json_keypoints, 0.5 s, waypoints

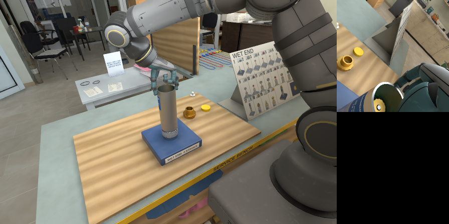R 445 133 1020, 0 0 -100, -13 -99 0, 39, tips 12 4 104, 12 74 105, 6 38 53. Base. Camera -7 364 1273, 74 -38 -56, -50 -86 -7
{"arm": {"points": [445.1, 132.9, 1139.9, 449.1, 162.2, 1020.0, 441.4, 103.8, 1019.9], "thumb": [12.4, 4.3, 104.5], "index": [12.4, 73.6, 105.3], "middle": [5.6, 38.0, 52.6]}, "base": [0.0, 0.0, 0.000]}

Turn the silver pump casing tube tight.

{"arm": {"points": [445.4, 133.0, 1139.7, 416.0, 150.5, 1019.9, 473.4, 115.9, 1019.6], "thumb": [11.6, -1.4, 104.5], "index": [12.4, 79.8, 105.3], "middle": [5.6, 36.3, 59.2]}, "base": [0.0, -0.1, 0.000]}
